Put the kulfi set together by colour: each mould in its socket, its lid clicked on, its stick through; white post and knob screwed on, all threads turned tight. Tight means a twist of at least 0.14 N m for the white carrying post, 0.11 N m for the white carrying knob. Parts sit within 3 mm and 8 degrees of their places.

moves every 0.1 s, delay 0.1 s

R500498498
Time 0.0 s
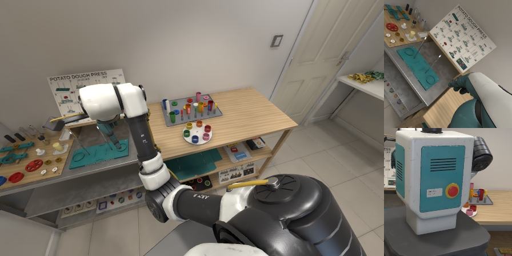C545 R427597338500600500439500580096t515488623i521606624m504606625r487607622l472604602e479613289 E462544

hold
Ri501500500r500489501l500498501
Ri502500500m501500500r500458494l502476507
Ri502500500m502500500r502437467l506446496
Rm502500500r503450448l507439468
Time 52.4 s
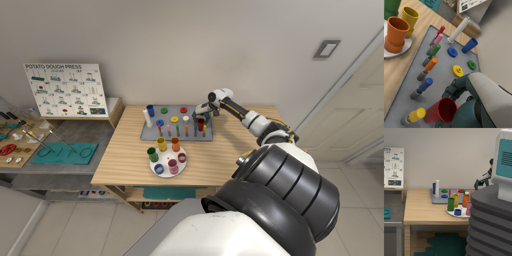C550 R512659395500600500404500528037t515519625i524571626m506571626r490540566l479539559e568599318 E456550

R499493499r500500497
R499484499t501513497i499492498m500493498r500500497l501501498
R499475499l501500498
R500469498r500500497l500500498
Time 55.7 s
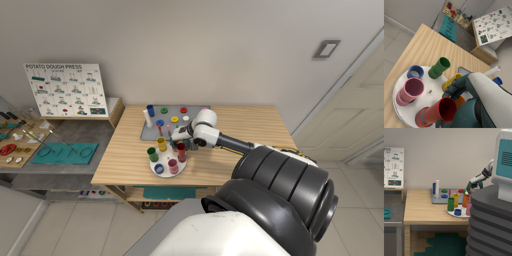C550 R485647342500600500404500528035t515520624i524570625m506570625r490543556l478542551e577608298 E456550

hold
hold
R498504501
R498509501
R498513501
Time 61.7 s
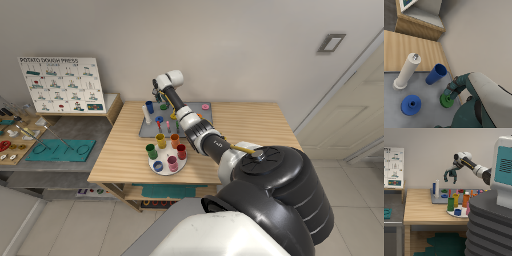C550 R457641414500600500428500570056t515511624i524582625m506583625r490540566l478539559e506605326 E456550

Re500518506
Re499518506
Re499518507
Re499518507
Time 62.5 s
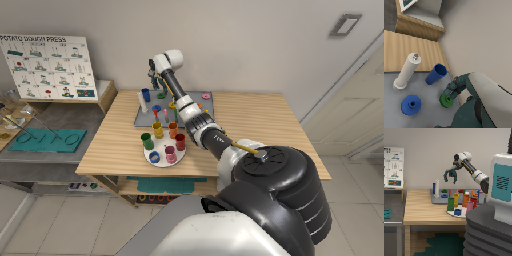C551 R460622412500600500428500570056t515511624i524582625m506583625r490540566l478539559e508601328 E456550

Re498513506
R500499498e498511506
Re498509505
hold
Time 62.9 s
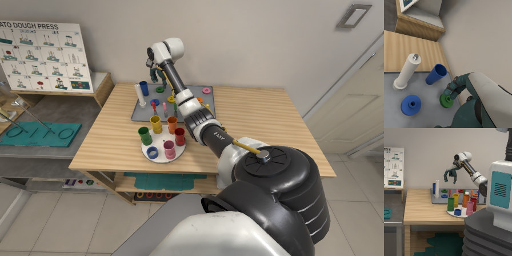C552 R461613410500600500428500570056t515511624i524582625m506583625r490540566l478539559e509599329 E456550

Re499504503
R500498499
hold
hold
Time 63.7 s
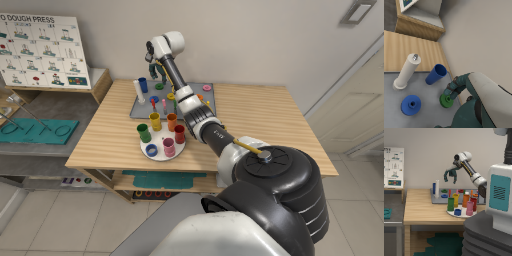C553 R462609409500600500428500570056t515511624i524582625m506583625r490540566l478539559e509597329 E456550

B521523497
B530532496
B533535496
B530533497
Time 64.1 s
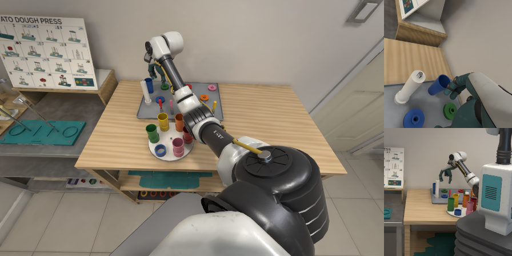C553 R461609409500600500428500570056t515511624i524582625m506583625r490540566l478539559e510597328 E456550

B521523498
B509509499
hold
hold
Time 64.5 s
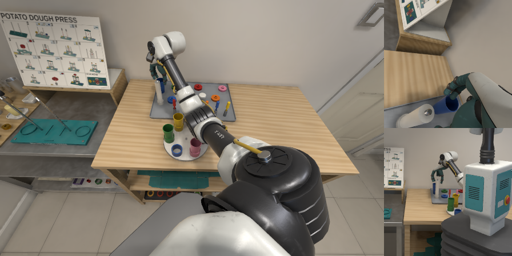C552 R464609409500600500428500570056t515511624i524582625m506583625r490540566l478539559e513597329 E456550

hold
hold
hold
hold
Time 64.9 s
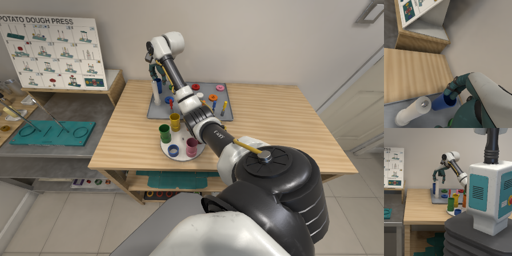C553 R462610409500600500428500570056t515511624i524582625m506583625r490540566l478539559e509597329 E456550

hold
hold
hold
hold
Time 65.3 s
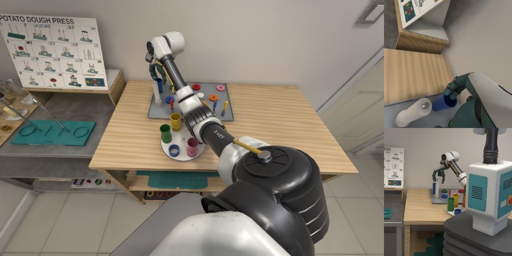C553 R462610409500600500428500570056t515511624i524582625m506583625r490540566l478539559e510597329 E456550

R498499501
R497499505500498500500
R494500512500497500500
R492501518500496500500
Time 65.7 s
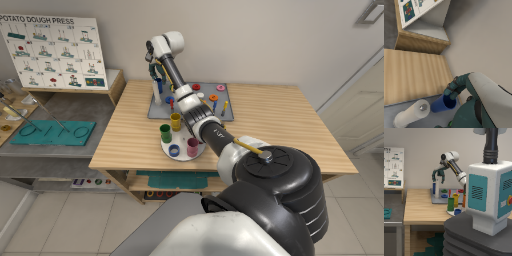C553 R462610410500600500428500569056t515511624i524582625m506583625r490540566l478539559e509596329 E456550

R490501521501495500500
R491501521501495500500
R493500516501496500500
R495500509
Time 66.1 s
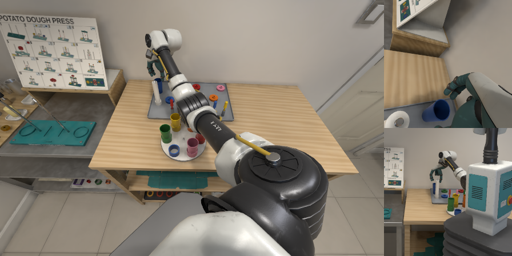C553 R458611419500600499423500564056t515511624i524582625m506583625r490540566l478539559e503586333 E456550

R498499503501499500500
hold
hold
hold
hold
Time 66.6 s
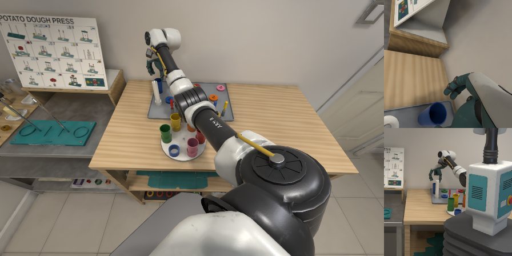C553 R457612421500600500422500563056t515511624i524582625m506583625r490540566l478539559e501581334 E456550

R500504498
R499510497
R499515497
R500515498t500505500i500495500m500495500
R500513498
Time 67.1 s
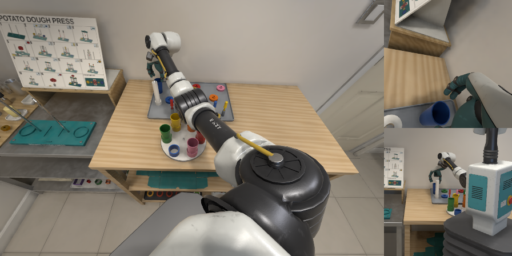C553 R457615421500600500422500563056t515511624i524582625m506583625r490540566l478539559e501583333 E456550

R500510498t500505500i500495500m500495500
R500506498t500504500i500495500m500495500
Rt500504500i500495500m500495500
Rt500504500i500495500m500495500
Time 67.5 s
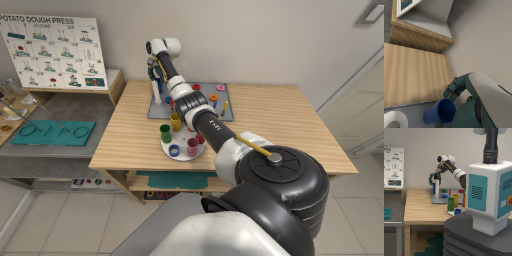C553 R457620421500600500422500563046t515516624i524577625m506577625r490540566l478539559e502584333 E456550

Rt500504500i500495500m500495500
Rt500504500i500495500m500495500
Rt500501500i500499500m500499500
Rt500506499i499498499m500498499
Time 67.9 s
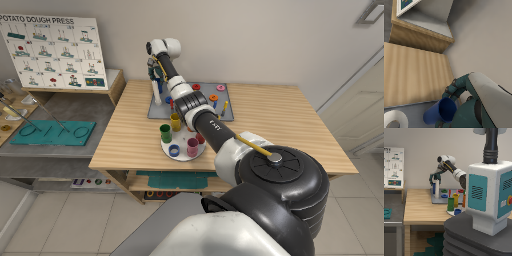C553 R457620421500600500422500563037t515519625i524571626m506572626r490540566l478539559e502584333 E456550

Rt501512498i499496499m500496498r500500497l501500498
Rt501515497i499494499m500494498
Rt501513497r500500497l501501497
Rt501514497i499492498m500492498r500500497
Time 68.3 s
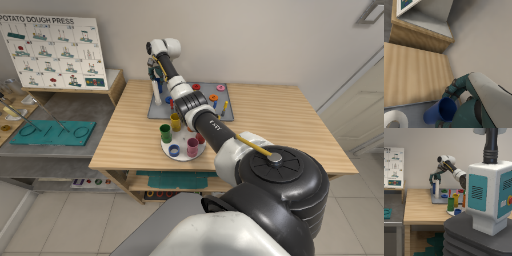C553 R457620421500600500422500563035t515521624i524571625m506571625r490540564l479539558e502584333 E456550

R500497497l501500498
Rt500513498r500500497l500500498
hold
Ri499493499m500493498r500501497l500500498
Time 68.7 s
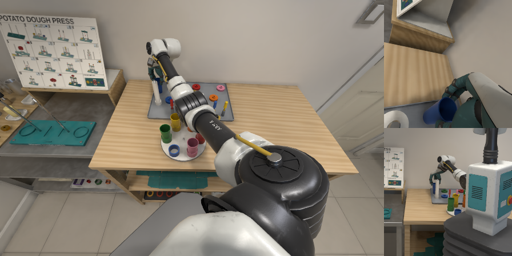C553 R457620421500600500422500563035t515520624i524570625m506571625r490540561l479540555e502585333 E456550

hold
Rt501515497r500501498l500501498
R500494498
R500486498r499501498
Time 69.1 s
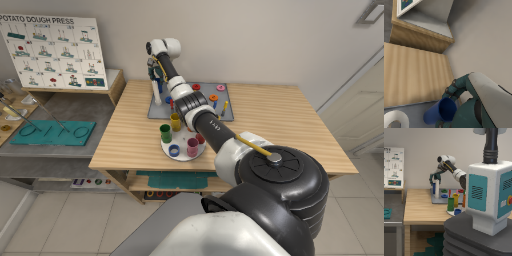C553 R457620421500600500422500563035t515520625i524570625m506570625r490541558l479540553e502585333 E456550

R502478496500499500500
R505472493500497500500t501514497r500501499l500501499
R510470488500494500500
R516469480500490500500
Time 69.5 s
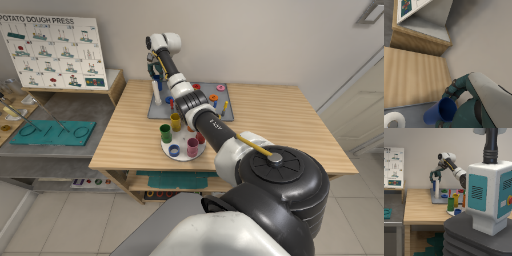C553 R458614420500600500421500562035t515520624i524570626m506570625r490542556l478541552e502584333 E456550

R522469472500485500500
R526469465500482500500
R527471461499479500500
R526475459499479500500
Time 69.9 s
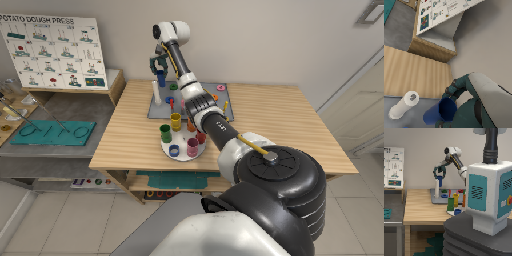C553 R465602411500600501412499547035t515520624i524570626m506570625r490542556l478542551e512589334 E456550

R525478459499478500500
R523481458499478500500
R522484457499478500500
R520487456499478500500
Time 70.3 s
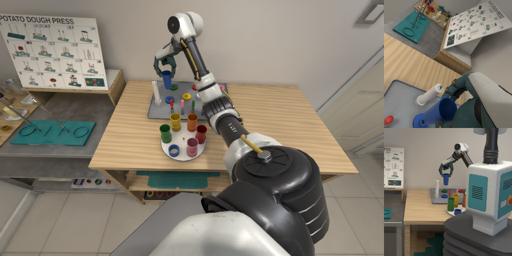C553 R475594396500600501402500520035t515520624i524570626m506570625r490542556l478542551e527591335 E456550

R518491456499478500500
R516493456498479500500
R514496455498479500500
R512497455499478500500
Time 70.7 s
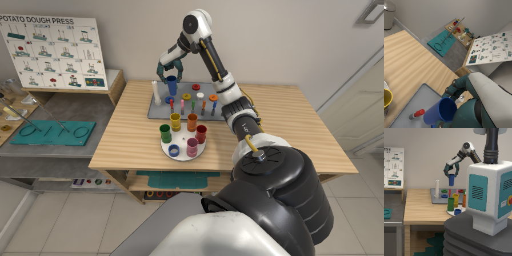C553 R482591379500600501400500491035t515520624i524570626m506570625r490542556l478542551e544590334 E456550

R510498454499478500500
R509498454499478500500
R507499454498479500500
R505499453499479501500
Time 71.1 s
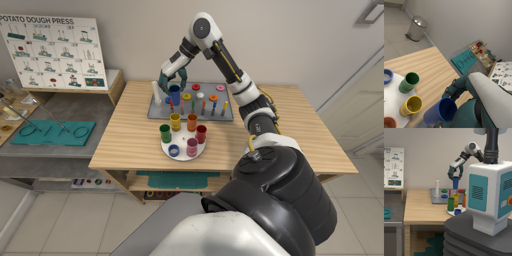C553 R485590364501600501406501466035t515520624i524570626m506570625r490542556l478542551e558586332 E456550

R503500453499479501500
R501501452499479500500
R499503451499478500500
R497504451499478500500
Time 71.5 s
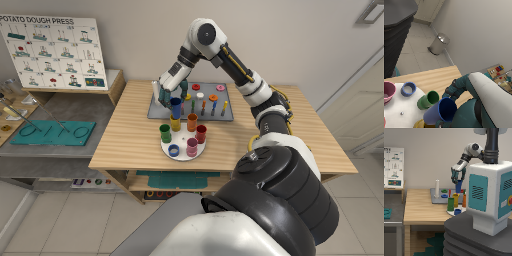C552 R487591344500600501421501438035t515520624i524570626m506570625r490542556l478542551e565582330 E456550

R496509455499480500500
R495515460499483500500
R496520469499487500500
R497523478499491500500
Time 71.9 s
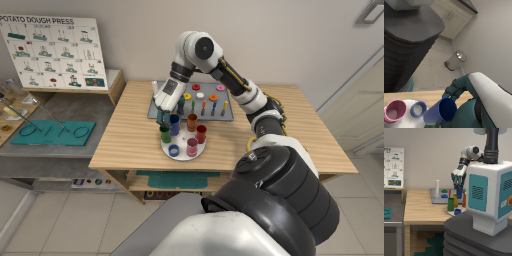C552 R486595327500600501441500419035t515520624i524570626m506570625r490542556l478542551e562588329 E456550

R498525487500495500500
R498524494500498500500
R499518498
hold
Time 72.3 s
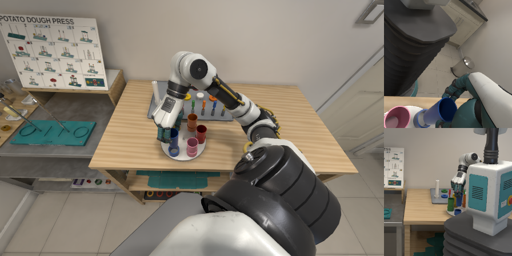C552 R485605321500600500448500415035t515520624i524570626m506570625r490542556l478542551e560596325 E456550

hold
hold
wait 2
R499499499
R498499500
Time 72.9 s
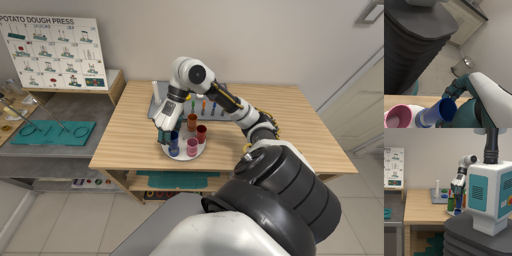C552 R485608321500600500448500415035t515520624i524570626m506570625r490542556l478542551e560598323 E456550

hold
hold
hold
R498503498
R498508498
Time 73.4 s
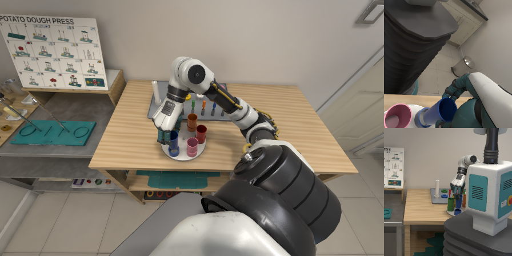C552 R485608322500600500448500415035t515520624i524570626m506570625r490542556l478542551e560598323 E456550

R498514499499500501500
R499515499
R499517499500500500500
R499515499
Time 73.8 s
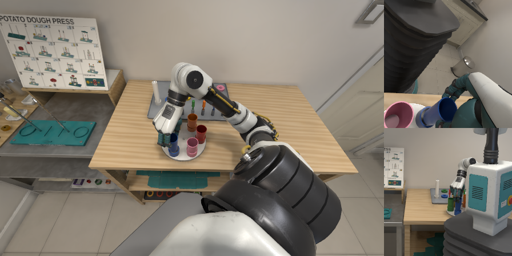C552 R485612322499600499448499415035t515520624i524570626m506570625r490542556l478542551e560601321 E456550

R499512499
R499508499
hold
hold
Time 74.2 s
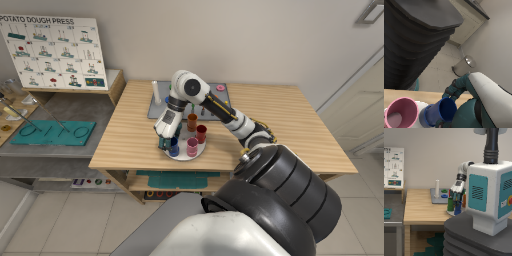C552 R485618321500600499448499415035t515520624i524570626m506570625r490542556l478542551e559606318 E456550

hold
Rt501510499i500495499m500495499
R499498499t500504500i500498500m500498500
R499497499t500499500i500501500m500501500
R499496499t500497500i499503500m500503500
R499491499t500495500i499505500m500505500
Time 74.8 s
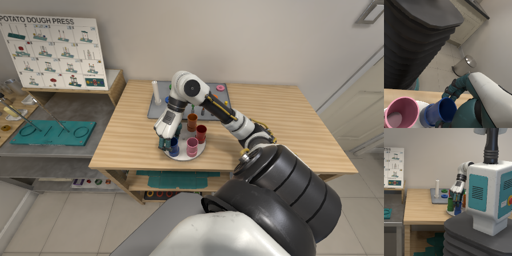C552 R485618322500600499448499415037t515519625i524571626m506571626r490542556l478542551e559606317 E456550

R500486499t500490499i500513499m500512499r500500503l501498502
R499482502t500493500i500510500m500509500r500499504l500499503
R499482507t500497500i500506500r500500505l501498506
R498486514m500501500r500499504
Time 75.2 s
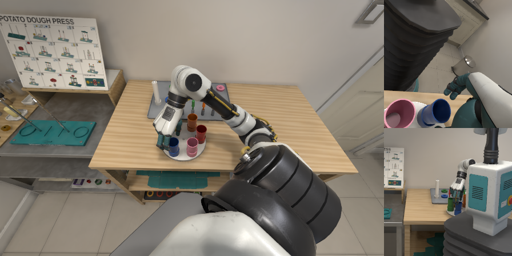C552 R485614322500600500448499415056t515511624i524582625m506582625r490542559l478540553e559603320 E456550

R498490519r499500504l500500503
R498494517t500501500l500500502
R498496512501500500500r500500502l500500502
R498497506
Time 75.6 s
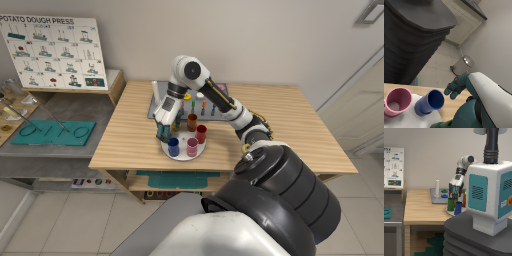C552 R484610329500600499448499415057t515511625i524583626m506583625r490542564l478540558e556601323 E456550

R499498501r500499501
Rr500499501
hold
hold
Rr500500501
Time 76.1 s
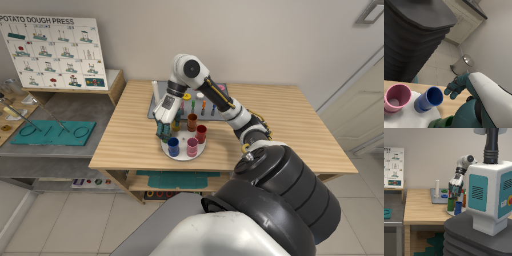C552 R484610330499600500448500415056t515511625i524583626m506583625r490541565l479539559e555601323 E456550

hold
Rt500498500i499503500m499495498
Rt500491501i497511501m499482489
Rt500482500i494518500m499468472
Rt500480498i494516498m500468461
Ri495511497m502481463
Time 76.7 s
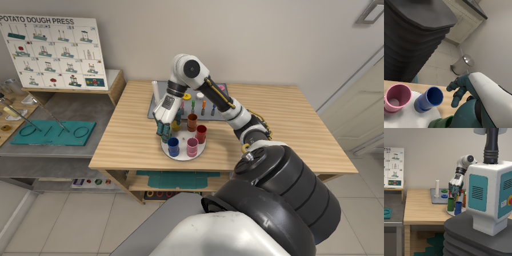C552 R484610330500600500448500415064t515498625i519599626m504555605r490540566l479540559e555601323 E456550

Rt500493498
hold
Rm500500497
hold
hold
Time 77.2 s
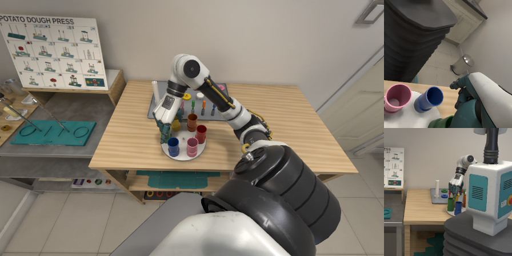C552 R484610330500600500448500415071t515488623i516605624m506543575r490540566l479540559e555601323 E456550

R499496502500502500500t500508501i499495501
R499494506500504500500t500516500i499488501
R499493513500508500500t500516498i500488501
R498492519500512500500t500514492i500492499
R497491527500516500500t501513484i500491489
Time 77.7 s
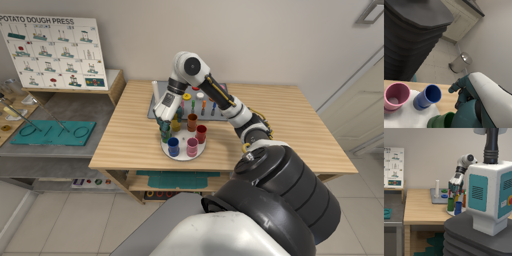C552 R484609333500600500444500417051t515502623i515592626m506543574r490540566l479540559e555600324 E456550

R497491531500518500500t501510486i500489484
R497491533500519500500t501511491i501490484
R497491534501520500500t501511497i502491492
R496491534501521500500t501511499i502490497
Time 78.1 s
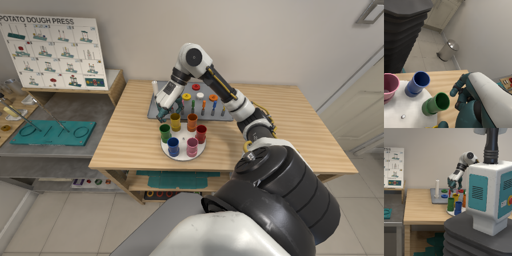C552 R483606343500600499428499430031t516516608i515580613m506543574r490540566l479540559e557596327 E456550

R496491534501521500500t500502499i501494499
R497490534500520500500i501495500
R497490533500520500500i500496500
R497490533501520500500t500501500
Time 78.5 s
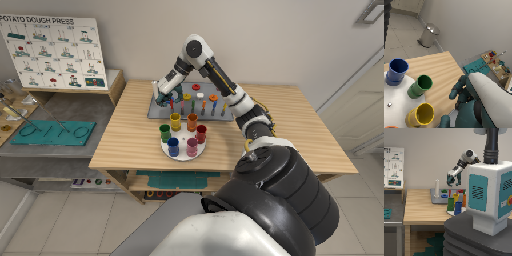C552 R482603359500600500410500456017t517524606i517570608m506543574r490540566l479540559e555594329 E456550

R497491533501520500500t501503500
R497491534501521500500t501504500
R496491533500520500500t500501499i500497499r500500499
R497491534501520500500t500502500i500499500r500499500
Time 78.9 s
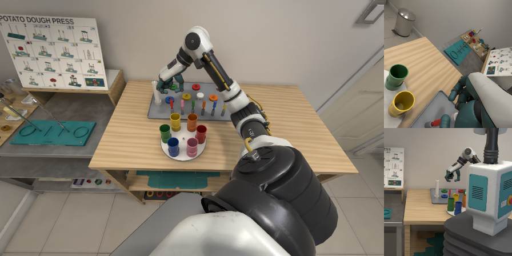C553 R481600371500600499402500479014t517525606i517567608m506543574r490540566l479540559e550593330 E456550

R497492534501520500500t500501500i501498499m500500499r500500499
R497493533501520499500i500501501m500501500r500500501
R497495533501520499500i500501500m500500501
R497499533501521500500m500500501
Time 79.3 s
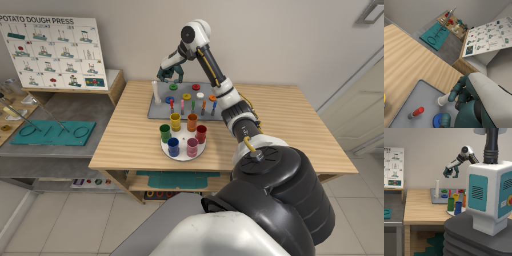C553 R480597384500600499400500506011t517528606i518565607m506543574r490540566l479539559e541593333 E456550

R497503533501521500500
R497510534501520500500
R497516534501520500500
R497522533501520499500
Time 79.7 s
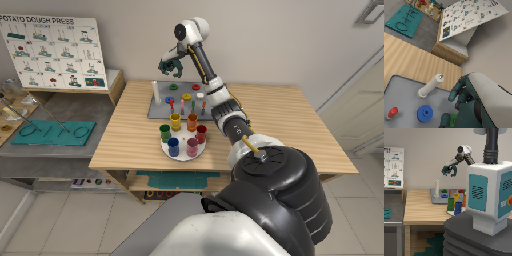C553 R479599400499600499407500537012t517528606i518566607m506543575r490540567l479540559e532593334 E456550

R497524533501521499500
R497526533501520499500
R497527534501520500500
R497527534501520500500r500500499
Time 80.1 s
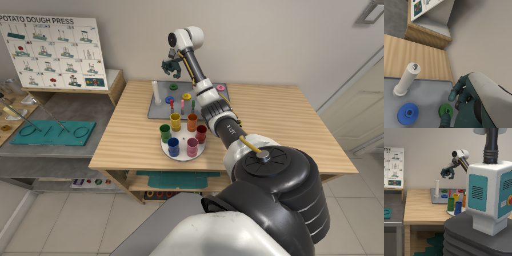C553 R478608414500600499421501561012t517528606i518566607m506543575r490540567l479540559e523593333 E456550

R497527533502520500500
R497526529502518499500
R497526524501515499500
R498522516501511500500
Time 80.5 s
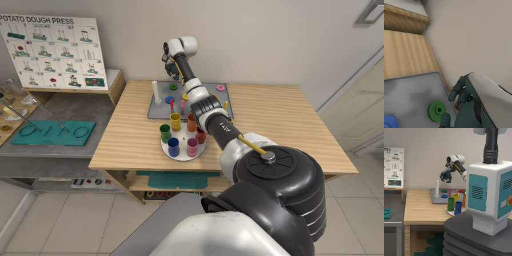C553 R477620427500600499439501579012t517528606i518566607m506543575r490540566l479540559e513589334 E456550

R499518510501507500500
R500511503
R500503500
hold
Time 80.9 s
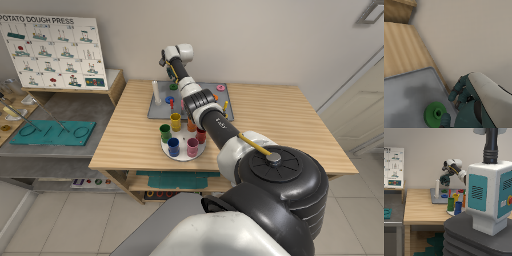C553 R477628432500600499448501585012t517528606i518566607m506543575r490540566l479540559e508584335 E456550

R500497498501501500500
hold
hold
hold
